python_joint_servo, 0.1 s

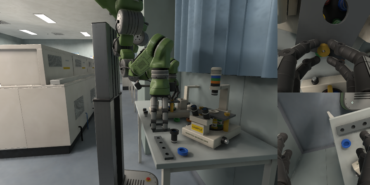R joints 59 -51 85 76 125 141 -23, 232 -446 1006, 0 0 -100, 0 100 0, 126, tips 18 -74 147, 18 74 147, -18 74 147, -18 -74 147. L joints -11 -41 51 102 121 146 -18, 327 147 961, 0 0 -100, 87 49 0, 12, tips 19 14 147, 18 -14 147, -18 -14 147, -18 14 146. Torso joints 830. Base. Camera 231 -964 1195, -14 98 -17, 99 14 -2
right.servo_j([1.024, -0.899, 1.483, 1.324, 2.187, 2.461, -0.408])
right.gripper.move(0.126)
right.move_thumb(0.018, -0.074, 0.147)
right.move_index(0.018, 0.074, 0.147)
right.move_middle(-0.018, 0.074, 0.147)
right.move_ring(-0.018, -0.074, 0.147)
left.servo_j([-0.199, -0.721, 0.896, 1.784, 2.118, 2.552, -0.317])
left.gripper.move(0.012)
left.move_thumb(0.019, 0.014, 0.147)
left.move_index(0.018, -0.014, 0.147)
left.move_middle(-0.018, -0.014, 0.147)
left.move_ring(-0.018, 0.014, 0.146)
torso.move(0.830)
base.move(0.000, 0.000, 0.000)

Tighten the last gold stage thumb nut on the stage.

left.servo_j([-0.201, -0.653, 0.797, 1.846, 2.047, 2.637, 0.145])
left.move_thumb(0.018, 0.014, 0.146)
left.move_index(0.018, -0.013, 0.147)
left.move_middle(-0.018, -0.014, 0.146)
